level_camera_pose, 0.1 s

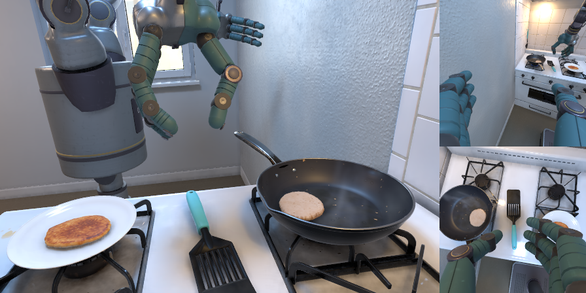R -53 112 471, 13 91 -40, -96 1 -28, 54, tips 0 -41 232, 37 47 235, 0 41 235, -37 47 235. L 73 -46 1285, 46 31 -83, -88 1 -48, 202, tips 0 120 232, 37 -117 234, 0 -117 234, -37 -117 234. Camera 1248, -2 34 94, 100 5 0
R487528368513591460404501472054t500500500i500500500m500500500r500500500 L518489571546531417412501452202t500500500i500500500m500500500r500500500

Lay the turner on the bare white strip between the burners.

R487527368513590458404501472055 L518489571546532417412501452202
